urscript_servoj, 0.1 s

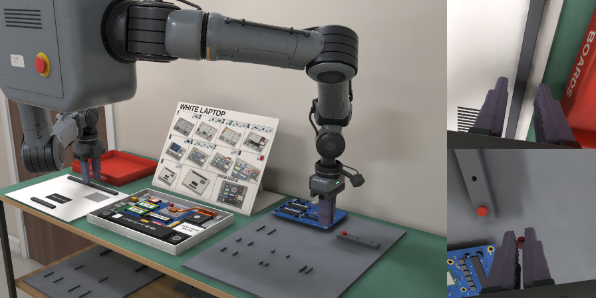R joints 81 53 -118 85 -55 -3 31, 465 -390 72, 0 0 -100, -100 -3 0, 10. L joints -1 -7 41 102 -30 -98 -101, 345 433 42, 0 0 -100, 100 1 0, 31. Torso joints 533. Base. Camera -691 -1025 671, 73 62 -30, 64 -77 -2
servoj([1.4082, 0.9188, -2.0561, 1.4846, -0.9534, -0.0455, 0.5452]) # right
rq_move(228) # right
servoj([-0.0212, -0.1140, 0.7208, 1.7858, -0.5257, -1.7142, -1.7687]) # left
rq_move(170) # left
set_torso([0.533])
set_base([0.000, 0.000, 0.0000])

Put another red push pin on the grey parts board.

servoj([1.4109, 0.8875, -2.0876, 1.3125, -0.9258, 0.0516, 0.4416]) # right
rq_move(255) # right
servoj([-0.0204, -0.1133, 0.7212, 1.7853, -0.5257, -1.7148, -1.7691]) # left
